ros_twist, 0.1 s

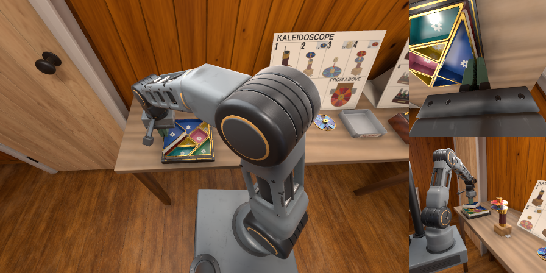R 351 322 71, 0 0 -100, -6 100 0, 4. Base. Head 1 57. Camera 10 168 568, 54 1 -84, 2 -100 0

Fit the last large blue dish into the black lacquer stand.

twist: {linear: {x: -0.001, y: 0.009, z: -0.024}, angular: {x: 0.00, y: 0.00, z: 0.00}}
gripper: {position: 0.000}
cmd_vel: {linear: {x: 0.000, y: 0.000}, angular: {z: 0.00}}
head: {pan: 0.00, tilt: 0.00}
